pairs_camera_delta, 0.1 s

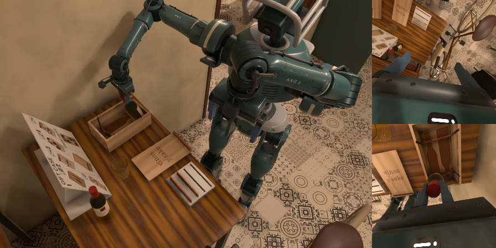R -278 -114 1394, -3 61 79, -69 -59 42, 27. L 116 4 767, -4 61 79, 82 47 -33, 110. Base. Camera 2025, 4 -61 -79

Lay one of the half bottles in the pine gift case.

R: position x=-25 y=+27 z=-5 rotation rx=-0.9 ry=-0.5 rz=+0.2 grip=-27 | L: position x=+0 y=+0 z=+0 | base forward=+0 left=+0 turn_left=+0.0
